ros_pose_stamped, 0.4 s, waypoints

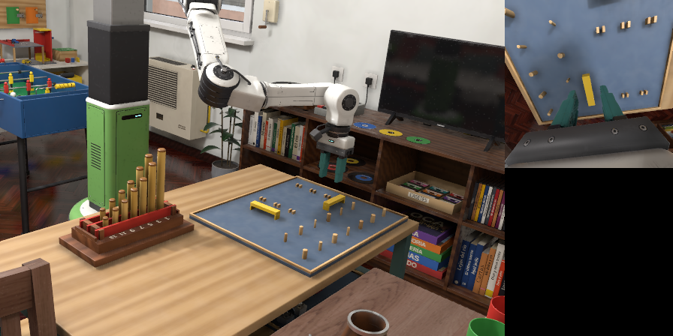R 814 90 116, 0 -1 -100, -100 -3 0, 42. Base. Camera 1621 -1225 658, -61 72 -33, 74 66 8
pose: {position: {x: 0.8135, y: 0.0896, z: 0.1158}, orientation: {x: 0.718, y: -0.697, z: 0.001, w: 0.003}}
gripper: {position: 0.0419}
base: {forward: 0.0000, left: 0.0000, turn_left: 0.000}

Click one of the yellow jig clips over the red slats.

pose: {position: {x: 0.8175, y: 0.1131, z: 0.0693}, orientation: {x: 0.717, y: -0.697, z: 0.001, w: 0.000}}
base: {forward: 0.0003, left: 0.0000, turn_left: 0.000}
